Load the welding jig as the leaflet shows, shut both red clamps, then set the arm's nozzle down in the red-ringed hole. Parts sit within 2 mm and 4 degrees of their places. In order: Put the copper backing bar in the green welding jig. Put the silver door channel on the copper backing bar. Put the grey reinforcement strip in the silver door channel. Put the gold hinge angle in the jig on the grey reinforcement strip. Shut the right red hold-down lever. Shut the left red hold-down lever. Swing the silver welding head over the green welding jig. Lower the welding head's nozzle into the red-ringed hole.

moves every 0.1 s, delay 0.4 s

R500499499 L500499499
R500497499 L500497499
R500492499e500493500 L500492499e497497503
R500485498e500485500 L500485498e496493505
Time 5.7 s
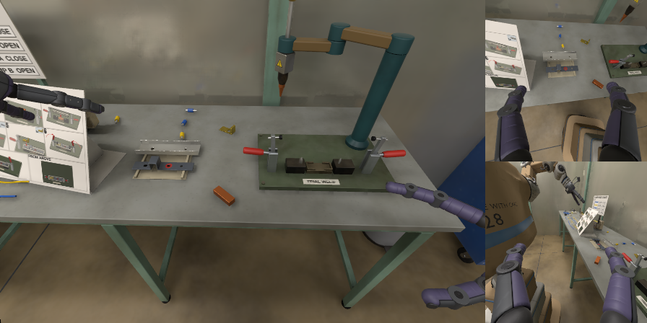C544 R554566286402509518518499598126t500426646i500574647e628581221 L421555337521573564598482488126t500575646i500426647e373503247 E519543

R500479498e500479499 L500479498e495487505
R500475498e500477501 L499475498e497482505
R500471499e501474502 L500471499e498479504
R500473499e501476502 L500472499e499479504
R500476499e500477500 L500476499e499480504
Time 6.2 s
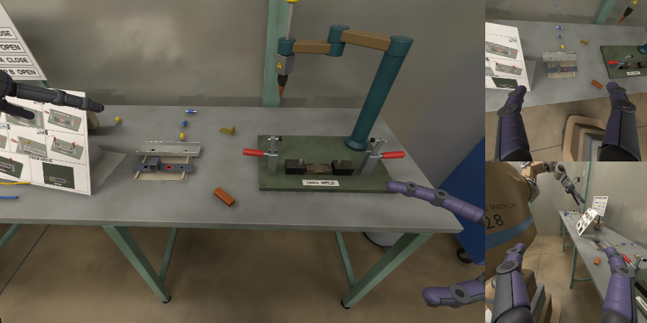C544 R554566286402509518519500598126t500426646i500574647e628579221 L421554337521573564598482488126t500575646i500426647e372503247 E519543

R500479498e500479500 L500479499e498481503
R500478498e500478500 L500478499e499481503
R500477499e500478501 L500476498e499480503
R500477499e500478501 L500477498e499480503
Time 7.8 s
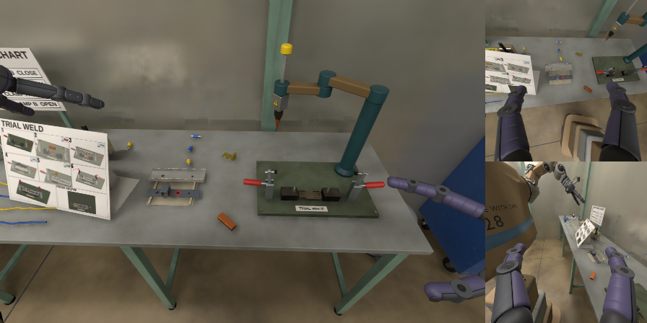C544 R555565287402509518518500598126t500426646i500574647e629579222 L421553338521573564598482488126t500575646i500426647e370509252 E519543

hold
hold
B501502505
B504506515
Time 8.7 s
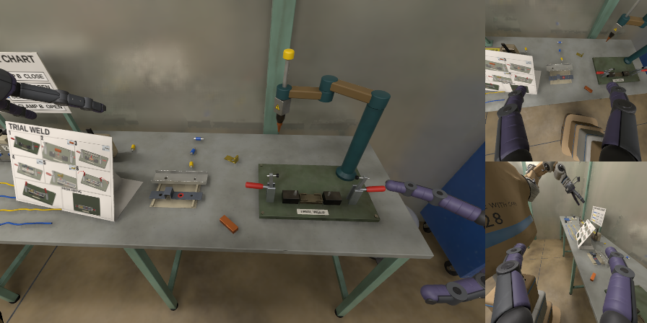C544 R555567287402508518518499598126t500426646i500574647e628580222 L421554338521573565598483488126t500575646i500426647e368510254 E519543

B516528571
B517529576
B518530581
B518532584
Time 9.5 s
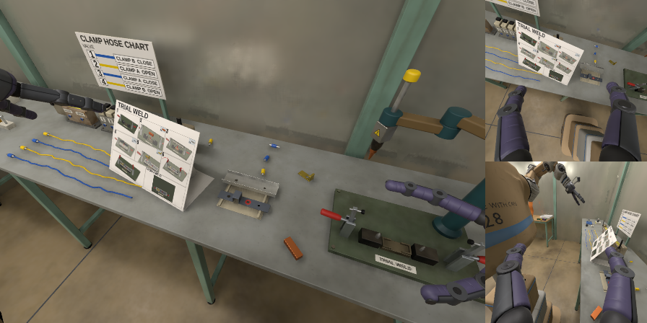C544 R555567287402509518518500598126t500426646i500574647e627580227 L421555338521573564598482488126t500575646i500426647e367510251 E519543

B515527570
B514523561
B513521555
B510516544
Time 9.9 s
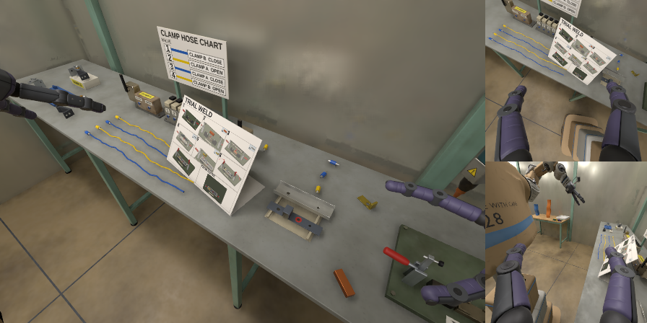C544 R555567286402509518518500598126t500426646i500574647e628580221 L421555338521573564598482488126t500575646i500426647e369511253 E519543

B507512533
B505509523
B503504511
hold
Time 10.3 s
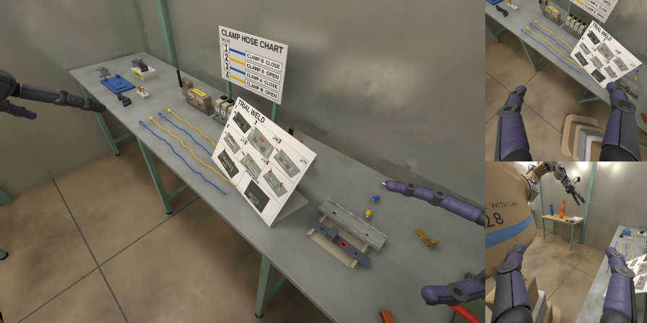C544 R555567286402509518518500598126t500426646i500574647e629580221 L421555338521573564598482488126t500575646i500426647e369511253 E519543

hold
hold
hold
hold
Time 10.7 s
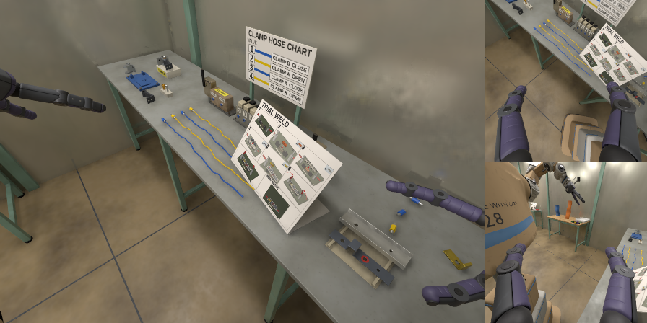C544 R555567286402509518518500598126t500426646i500574647e629580221 L421555337521573564598482488126t500575646i500426647e370510253 E519543

E495501
E474504
E442508
E407513
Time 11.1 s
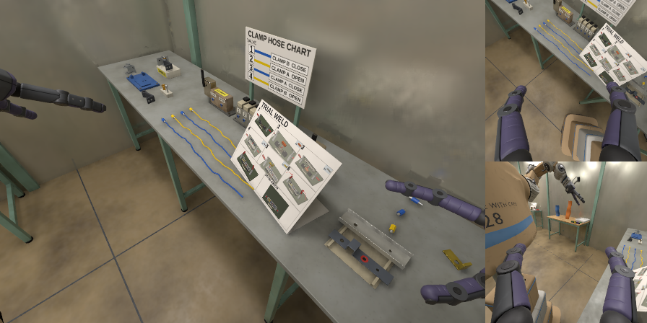C544 R555567287402509518518500598126t500426646i500574647e628580221 L421555338521573564598483488126t500575646i500426647e369510254 E519543

E380516
E368518
E375517
E399514
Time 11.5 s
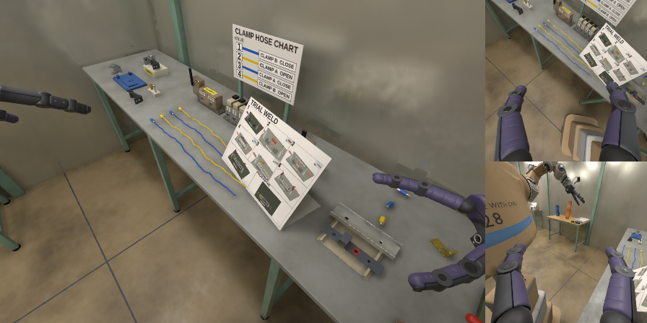C544 R550566291401509510510500599126t500426646i500574647e629580232 L412555331516573566598482496126t500575646i500426647e368510243 E514544

E435509
hold
hold
hold
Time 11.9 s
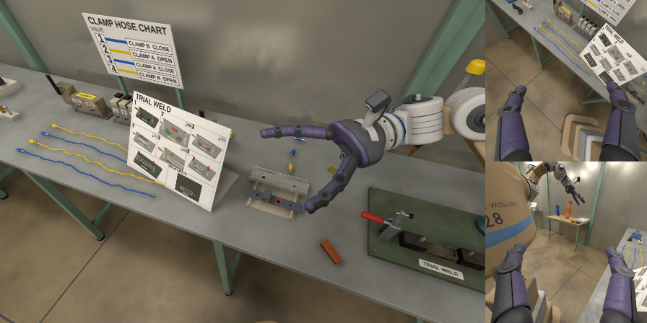C548 R513565307408509461461500592126t500426646i500574647e611578294 L374553276482573565588482544126t500575646i500426647e377509177 E485548

hold
hold
hold
R504502501502505497500t500504500i500496500
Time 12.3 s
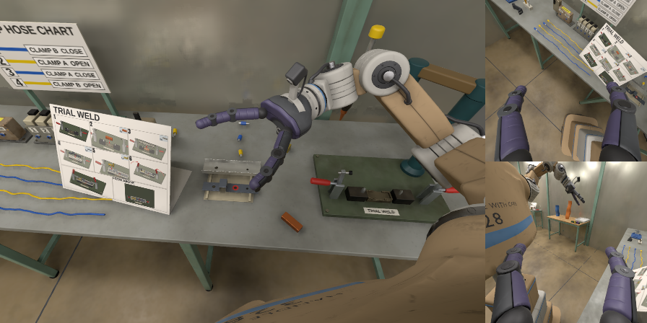C550 R496564309419509442441500581126t500426646i500574647e594578317 L367552247468573560576482562126t500575646i500426647e392508151 E472550

R507508504504511494500t500512500i500488500
R513519513506518490500t500512500
R518529522506522487500t500510499i500490499
R523537528506522486500t500507500i500490500
R526542530504521487500t500505500i500489500
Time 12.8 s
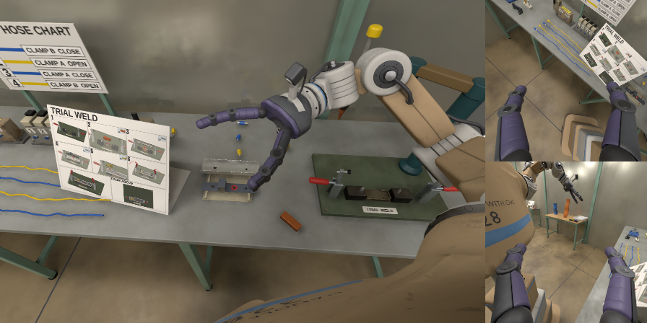C550 R496565309418510443443500582126t500427646i500573647e595577317 L367552246468573560576482563126t500575646i500426647e393508150 E472550

R528546527503519487500t500505500i500488500
R529547521502518488500t500506500i500489500
R531548515502517488500t500507500i500488500
R532551510501517488500t500508500i500488500
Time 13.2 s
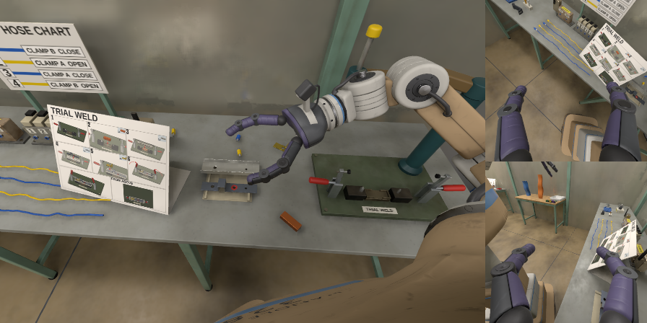C550 R503579320409531473471500596098t500442646i500557647e607575309 L367552246468573560576482563126t500575646i500426647e392508151 E472550

R532552506500517488500t500508500i500488500
R531552502499518488500t500508500i500489500
R531553499499518488500t500508500i500495500
R530555495498519487500t500508500i500496500
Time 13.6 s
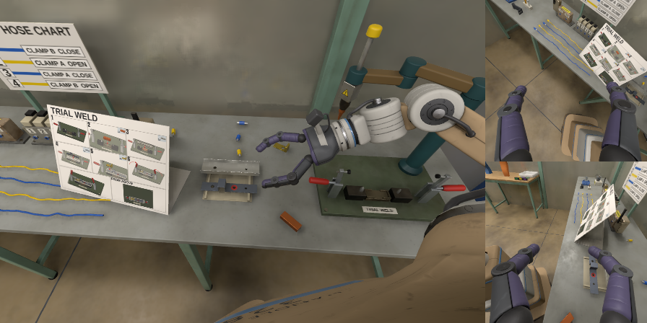C550 R515599329411546496496500600076t500449646i500543647e617573298 L366552246468573560576482563126t500575646i500426647e392508151 E472550

R529554493496522486500t500511500
R527553490495524484500t500508499i500485497
R523551490493526483500t500504500i500499500
R519550490491528483500t500509498i500489497
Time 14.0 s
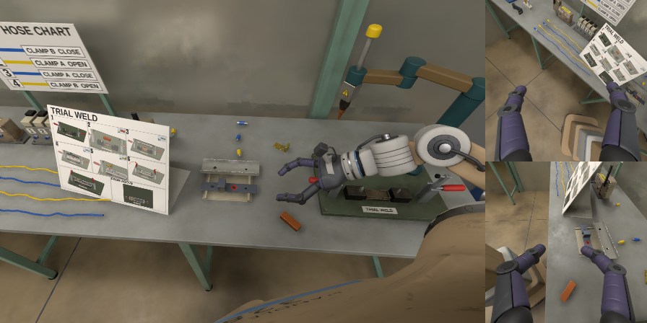C550 R528622331421560516520500598056t500460646i500532647e621577283 L366552246468573560576482563126t500575646i500426647e392508151 E472550

R512544494490525486500t500501500i500506501
R505535498492520490500
R501525500495512494500t500497501
R500516501498506496500
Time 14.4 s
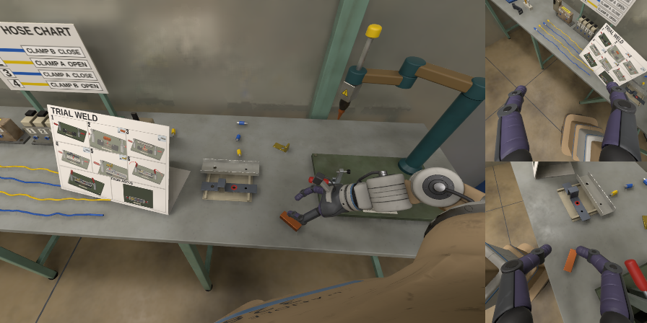C550 R539644328445577533552500585040t500468646i500525646e619584269 L366552247468573560576482563126t500575646i500426647e392508151 E472550

R500509501499502498500
R499504500
R500501499
hold
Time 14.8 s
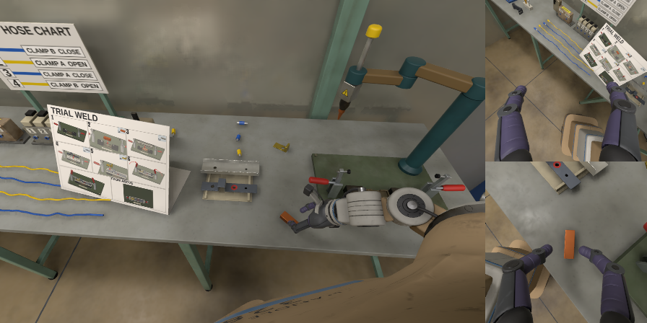C550 R542657327463586536570501571042t500470646i500528646e611593265 L366552246468573560576482563126t500575646i500426647e392508151 E472550

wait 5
R503506503
R504515506
R501520507
R497521506500501500500t500505500i500495500
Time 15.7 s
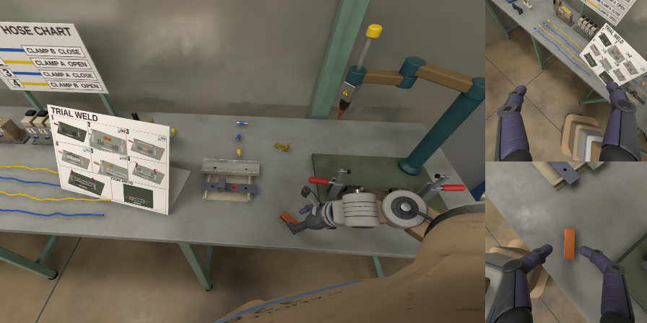C550 R542660328465587536572500570043t500470646i500529647e609595264 L366552247468573560576482563126t500575646i500426647e392508151 E472550

R496520504
R496516504t500510500i500490500
R498510502t500512500i500488500
R499504501t500512500i500488500
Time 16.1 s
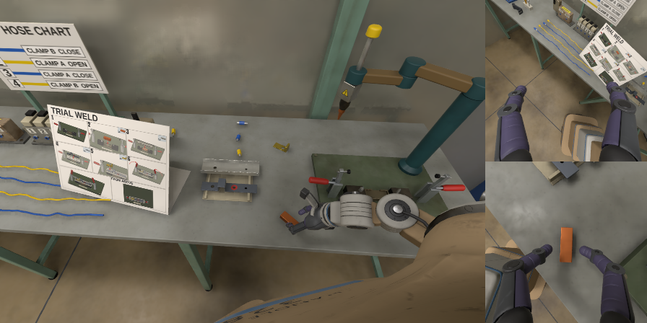C550 R542666330465587536572500570043t500470646i500529647e607596264 L366552246468573560576482563126t500575646i500426647e392508151 E472550

Rt500503499i500495499
R501500500t500508496i500485494
Rt500515493i500475488
Rt500518492i500472486
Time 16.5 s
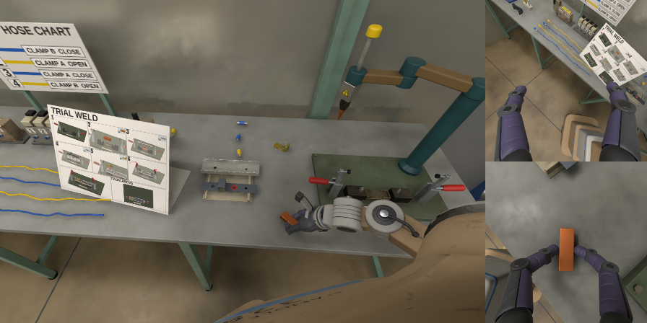C550 R541673331465587536572500569021t500482646i500519647e603599264 L366552246468573560576482563126t500575646i500426647e392508151 E472550

R501497499t500519492i500472487
R501487499
R501475500
R500465500i500472487
R500460500
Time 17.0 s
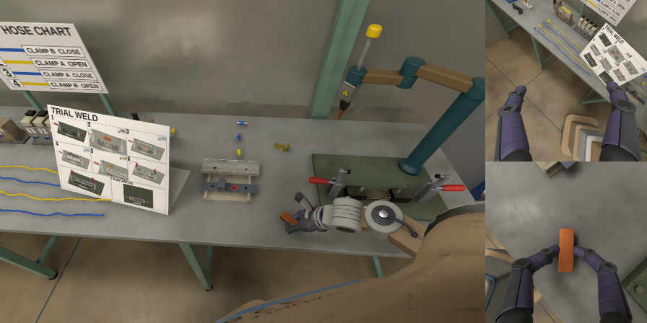C550 R541673332465587536572500569018t500483646i500518646e603599264 L366552246468573560576482563126t500575646i500426647e392508151 E472550

R501464500
R501475500
R501486500
R501494500
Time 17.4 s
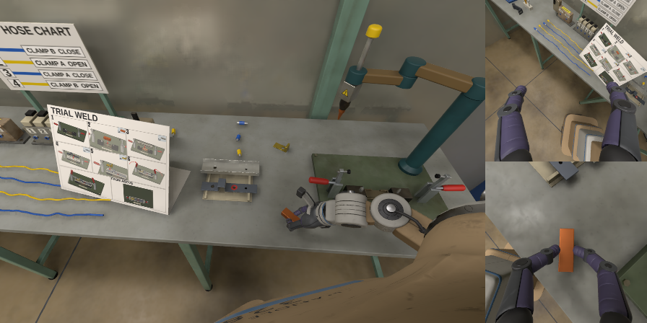C550 R541665331466587536572500569018t500483646i500517646e605598265 L366552246468573560576482563126t500575646i500426647e392508151 E472550

hold
hold
B498499502
B492495507
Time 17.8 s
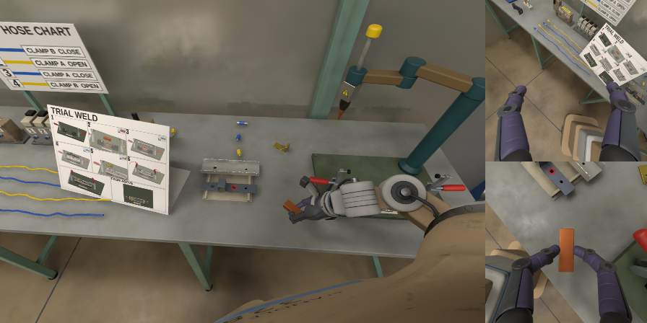C550 R541654332466587536572500569018t500483646i500517646e608595270 L366552246468573560576482563126t500575646i500426647e392508151 E472550

B484490513
B475485519
B467479526
B460474532
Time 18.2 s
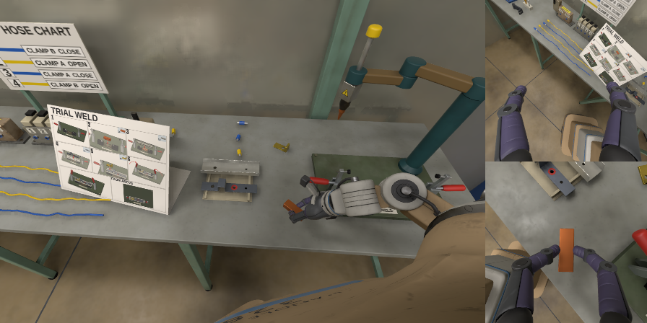C550 R541654332466587536572500569018t500483646i500517646e609595270 L366552246468574560576482563126t500575646i500426647e392508151 E472550

B454470536
R501499500 B450468539
B447465543
B446464544
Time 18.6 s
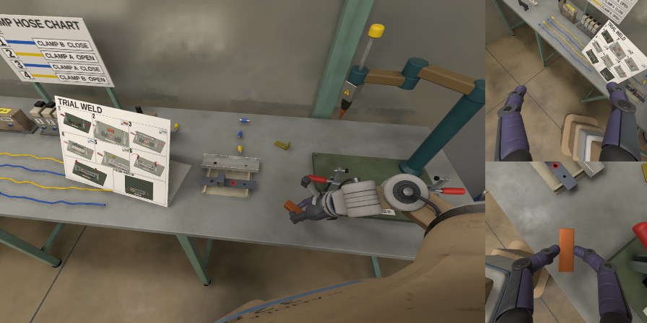C550 R542654331466587536572500569018t500483646i500517646e610595269 L367552246468573560576482563126t500575646i500426647e394508150 E472550

B445464544
B448467541
B450468539
B456471534
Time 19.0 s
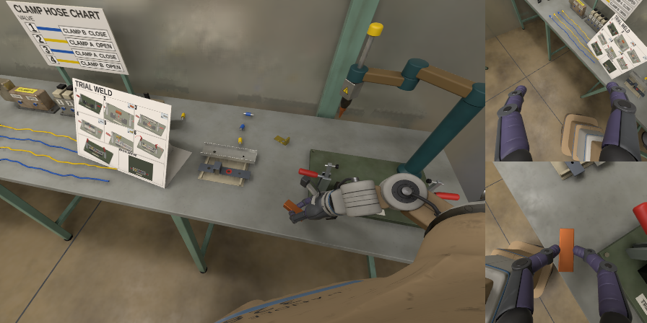C550 R541654331466587536572500569018t500483646i500517646e609595270 L367552246468573560576482563126t500575646i500426647e392508151 E472550

B462475530
B469480525
B477485519
B486491511
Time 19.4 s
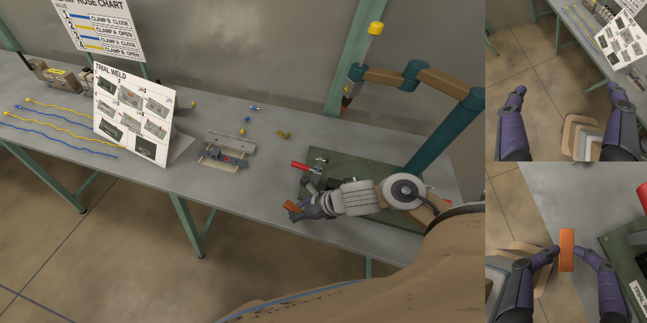C550 R540654332465587536572500569018t500483646i500517646e608595271 L366552247468573560576482563126t500575646i500426647e391508152 E472550

hold
hold
hold
hold
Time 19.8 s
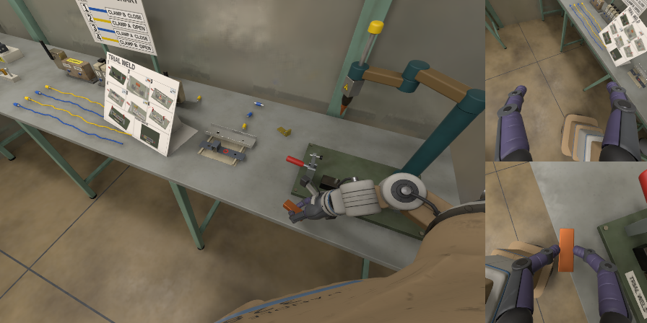C550 R540654332465587536572500569018t500483646i500517646e607595271 L366552247467573560576483563126t500575646i500426647e391508152 E472550

hold
hold
hold
hold
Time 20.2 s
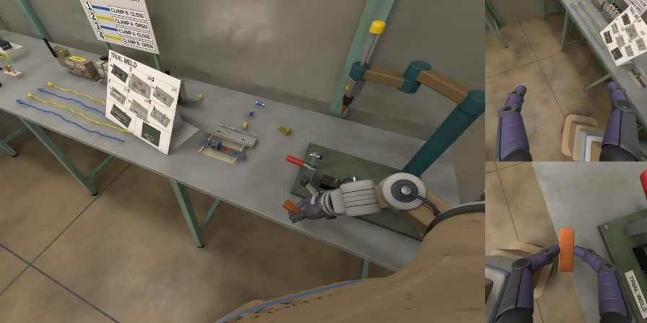C550 R541654332465587536572500569018t500483646i500517646e608595270 L366552247468573560576482563126t500575646i500426647e392508151 E472550

R511495498500496500500
R523491497500491500500
R539486496500488500500
R550483497500488500500
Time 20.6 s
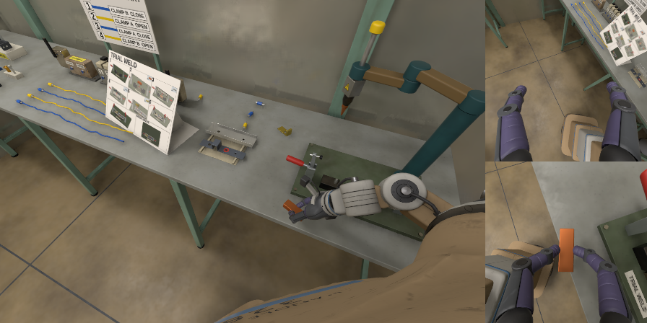C550 R541654332466587536572500569018t500483646i500517646e608595270 L366552246468573560576482563126t500575646i500426647e392508151 E472550

R557481498500488500500
R557483501500489500500
R558487506500489500500
R555492512500489500500
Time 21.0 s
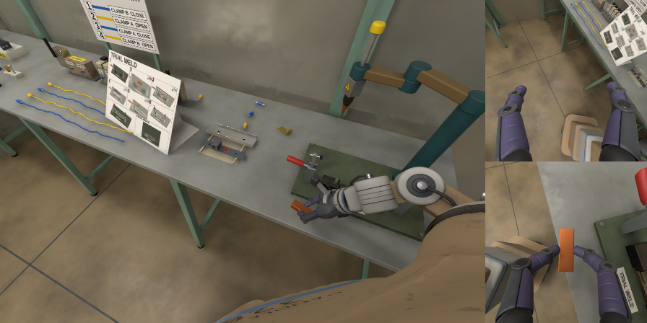C550 R549651331462587532565500576018t500483646i500517646e616588270 L366552246468573560576482563126t500575646i500426647e392508151 E472550

R547499521500490500500
R537507528500492500500
R526515532
R519519533
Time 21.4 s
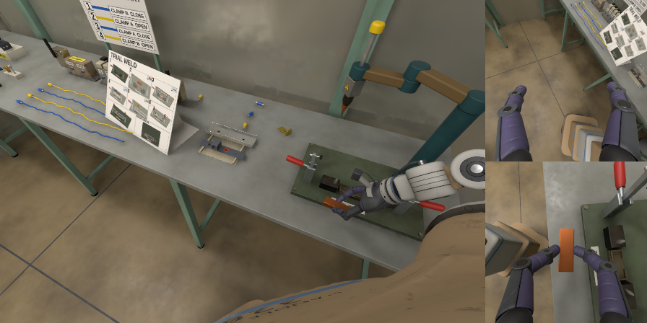C550 R572645331457587526552500586018t500483646i500517646e627572267 L366552247468573560576482563126t500575646i500426647e392508151 E472550

R516521533501500499500
R515520531
R512514523
R509509516
